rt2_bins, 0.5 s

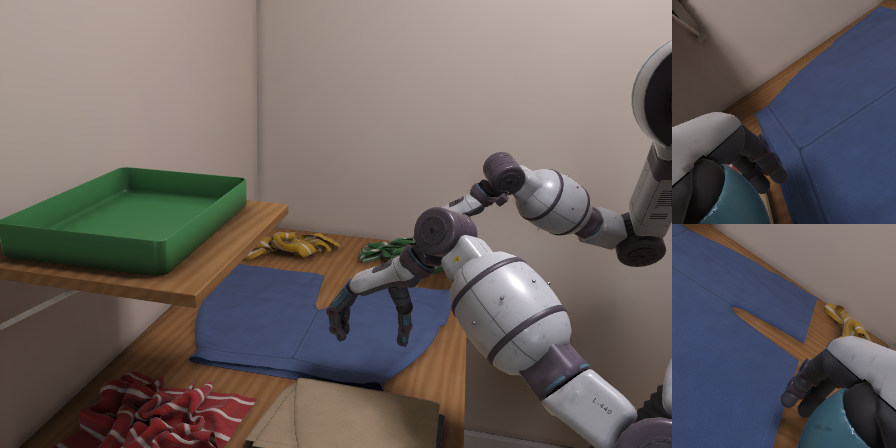R 491 -287 112, -1 0 -100, 100 -2 -1, 92, tips 22 2 153, 30 114 155, 6 115 154. L 605 140 114, 0 -1 -100, -100 2 0, 92, tips 22 -2 153, 30 -114 155, 6 -114 154. Base. Camera 475 1102 669, 20 -92 -33, -97 -23 4

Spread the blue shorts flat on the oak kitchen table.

0 129 129 115 128 128 128 140 128 141 128 128 114 128 128 114 128 130 128 115 128 128 128 140 128 115 128 128 142 128 128 142 128 128 128 128
